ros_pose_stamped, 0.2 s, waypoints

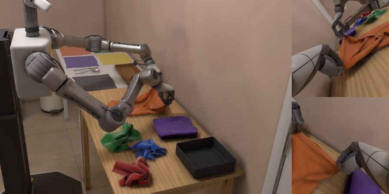R 737 -47 871, 6 12 -99, 99 14 8, 0, tips 19 49 132, 24 58 134, 6 60 135, -11 55 132. L 759 216 845, 10 -24 -97, -23 94 -26, 0, tips 18 -45 132, 24 -61 135, 6 -60 135, -11 -57 132. Base. Camera 145 -1669 1747, 25 86 -44, 96 -26 4
right_pose: {position: {x: 0.7366, y: -0.0474, z: 0.8713}, orientation: {x: -0.654, y: -0.753, z: -0.068, w: 0.016}}
right_gripper: {position: 0.0000}
right_thumb: {thumb_x: 0.0185, thumb_y: 0.0491, thumb_z: 0.1316}
right_index: {index_x: 0.0243, index_y: 0.0580, index_z: 0.1345}
right_middle: {middle_x: 0.0063, middle_y: 0.0601, middle_z: 0.1346}
right_ring: {ring_x: -0.0113, ring_y: 0.0551, ring_z: 0.1318}
left_pose: {position: {x: 0.7589, y: 0.2160, z: 0.8451}, orientation: {x: -0.123, y: 0.984, z: -0.127, w: 0.035}}
left_gripper: {position: 0.0000}
left_thumb: {thumb_x: 0.0179, thumb_y: -0.0454, thumb_z: 0.1319}
left_index: {index_x: 0.0241, index_y: -0.0609, index_z: 0.1349}
left_middle: {middle_x: 0.0065, middle_y: -0.0599, middle_z: 0.1347}
left_ring: {ring_x: -0.0109, ring_y: -0.0566, ring_z: 0.1317}
base: {forward: 0.0000, left: 0.0000, turn_left: 0.000}

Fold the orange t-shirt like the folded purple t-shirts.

right_pose: {position: {x: 0.7424, y: -0.0567, z: 0.8723}, orientation: {x: -0.651, y: -0.755, z: -0.073, w: 0.034}}
right_thumb: {thumb_x: 0.0186, thumb_y: 0.0574, thumb_z: 0.1285}
right_index: {index_x: 0.0229, index_y: 0.0503, index_z: 0.1314}
right_middle: {middle_x: 0.0062, middle_y: 0.0571, middle_z: 0.1334}
right_ring: {ring_x: -0.0113, ring_y: 0.0560, ring_z: 0.1318}
left_pose: {position: {x: 0.7600, y: 0.2146, z: 0.8498}, orientation: {x: -0.126, y: 0.983, z: -0.129, w: 0.047}}
left_thumb: {thumb_x: 0.0179, thumb_y: -0.0548, thumb_z: 0.1284}
left_index: {index_x: 0.0230, index_y: -0.0531, index_z: 0.1321}
left_middle: {middle_x: 0.0061, middle_y: -0.0578, middle_z: 0.1331}
left_ring: {ring_x: -0.0109, ring_y: -0.0572, ring_z: 0.1317}
base: {forward: 0.0002, left: -0.0001, turn_left: 0.000}
